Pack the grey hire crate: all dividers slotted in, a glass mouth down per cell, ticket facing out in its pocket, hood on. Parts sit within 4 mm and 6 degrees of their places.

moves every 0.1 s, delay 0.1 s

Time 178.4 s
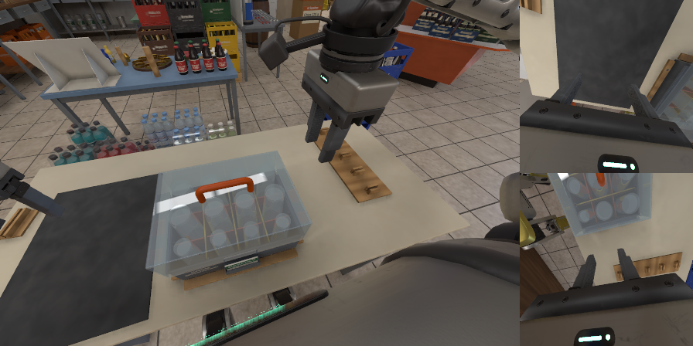C550 R523552305500600500474500597040e593514310 L393576284500600501596500527084e372518215 E481550

hold
hold
hold
hold
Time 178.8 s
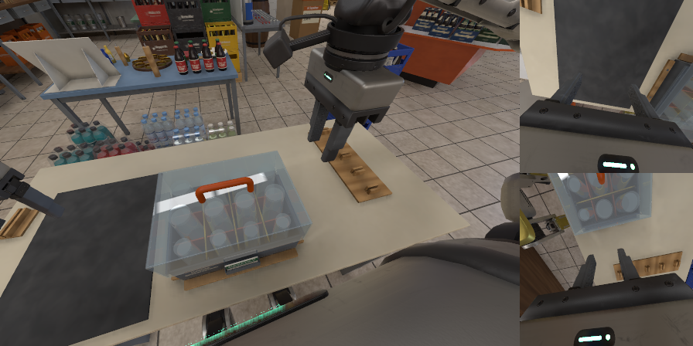C550 R524551305500600500474500597040e594514310 L393576284500600501596500527084e372518215 E481550

hold
hold
hold
hold
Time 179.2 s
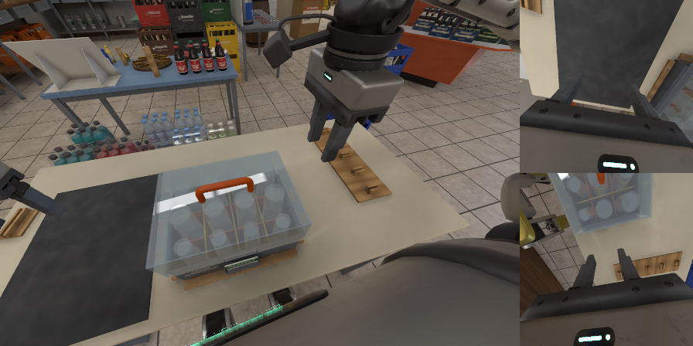C550 R524551305500600500474500597040e594514310 L393576284500600501596500527084e372518215 E481550

done
